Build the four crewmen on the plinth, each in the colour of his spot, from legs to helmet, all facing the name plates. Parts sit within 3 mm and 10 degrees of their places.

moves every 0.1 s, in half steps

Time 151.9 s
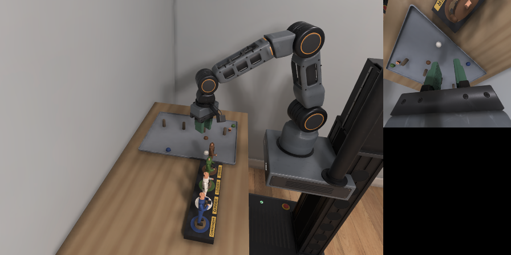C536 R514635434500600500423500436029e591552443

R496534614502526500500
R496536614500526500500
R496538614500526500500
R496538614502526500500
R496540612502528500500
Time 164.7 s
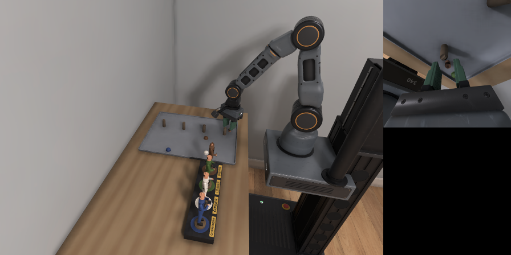C536 R548664477500600501430499572028e599550455

R500508500500502500500
R500516500
R500518502500502500500
R500518502
R500518500
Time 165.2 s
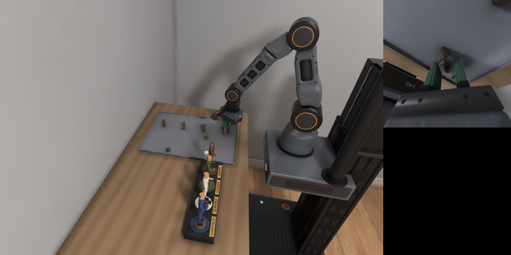C536 R548668477500600501431499573028e596551456

R500514500
R500508500
R500506500
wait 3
R500500500500500500471
hold
hold
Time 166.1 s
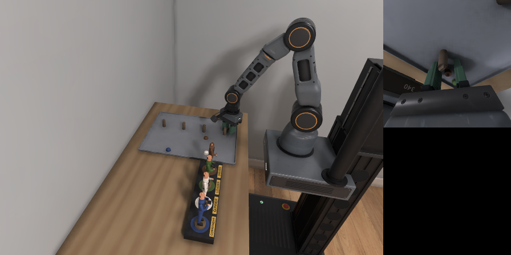C536 R548670477500600501431499573028e594551457

hold
hold
hold
hold
hold
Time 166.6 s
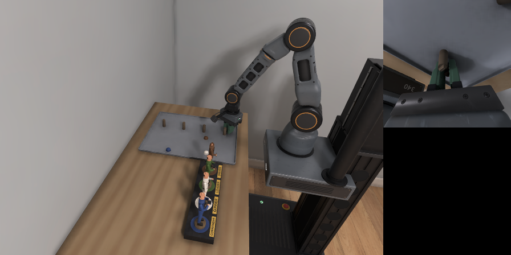C536 R548670477500600501431499573012e594551457

R500488500
R500468500
R498446498
R498424496500502500500
R491412480500514498500
